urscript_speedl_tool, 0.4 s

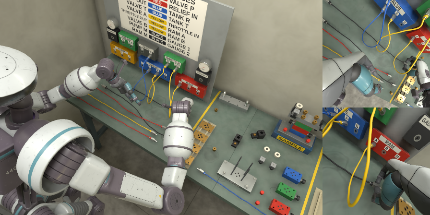R 158 1241 872, 2 100 4, 46 -5 88, 2, tips 24 41 132, 27 72 135, 9 56 79. L -111 1100 849, 66 40 -63, 5 -86 -50, 17, tips 21 -32 153, 23 -86 156, 8 -54 93. Base. Camera 2067, 1 80 59, 100 -2 0

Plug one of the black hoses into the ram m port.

speedl(in_tool([0.020, -0.147, -0.036, -0.09, 0.03, -0.07]), a=5) # right
rq_move(255) # right
set_thumb([0.000, 0.000, 0.000]) # right
set_index([0.000, 0.000, 0.000]) # right
set_middle([0.000, 0.000, 0.000]) # right
speedl(in_tool([0.000, 0.000, 0.000, 0.00, 0.00, 0.00]), a=5) # left
rq_move(219) # left
set_thumb([0.000, 0.000, 0.000]) # left
set_index([0.000, 0.000, 0.000]) # left
set_middle([0.000, 0.000, 0.000]) # left
set_base([0.000, 0.000, 0.000])
